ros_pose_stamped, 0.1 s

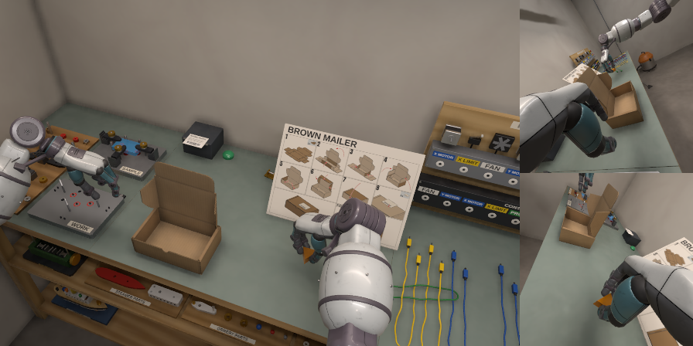R 888 -336 92, 0 -1 -100, 47 88 -1, 20, tips 22 36 153, 30 77 154, 6 76 155. L 801 254 156, 8 -23 -97, -33 91 -24, 24, tips 21 -27 153, 22 -89 154, 8 -54 93. Base. Camera 195 -451 1009, 69 26 -68, 38 -92 3
right_pose: {position: {x: 0.8879, y: -0.3355, z: 0.0925}, orientation: {x: 0.245, y: 0.970, z: -0.003, w: 0.000}}
right_gripper: {position: 0.0198}
right_thumb: {thumb_x: 0.0221, thumb_y: 0.0363, thumb_z: 0.1530}
right_index: {index_x: 0.0300, index_y: 0.0771, index_z: 0.1539}
right_middle: {middle_x: 0.0059, middle_y: 0.0757, middle_z: 0.1550}
left_pose: {position: {x: 0.8014, y: 0.2540, z: 0.1559}, orientation: {x: -0.170, y: 0.978, z: -0.122, w: 0.017}}
left_gripper: {position: 0.0236}
left_thumb: {thumb_x: 0.0214, thumb_y: -0.0275, thumb_z: 0.1534}
left_index: {index_x: 0.0224, index_y: -0.0887, index_z: 0.1543}
left_middle: {middle_x: 0.0085, middle_y: -0.0542, middle_z: 0.0929}
base: {forward: 0.0000, left: 0.0000, turn_left: 0.000}

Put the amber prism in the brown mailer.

right_pose: {position: {x: 0.8868, y: -0.3318, z: 0.1060}, orientation: {x: 0.247, y: 0.969, z: -0.003, w: 0.000}}
right_gripper: {position: 0.0050}
right_thumb: {thumb_x: 0.0218, thumb_y: 0.0446, thumb_z: 0.1510}
right_index: {index_x: 0.0297, index_y: 0.0731, index_z: 0.1527}
right_middle: {middle_x: 0.0058, middle_y: 0.0715, middle_z: 0.1535}
left_pose: {position: {x: 0.8009, y: 0.2542, z: 0.1564}, orientation: {x: -0.170, y: 0.978, z: -0.122, w: 0.017}}
left_thumb: {thumb_x: 0.0216, thumb_y: -0.0274, thumb_z: 0.1534}
left_index: {index_x: 0.0223, index_y: -0.0888, index_z: 0.1543}
left_middle: {middle_x: 0.0087, middle_y: -0.0543, middle_z: 0.0934}
base: {forward: 0.0002, left: -0.0001, turn_left: 0.000}
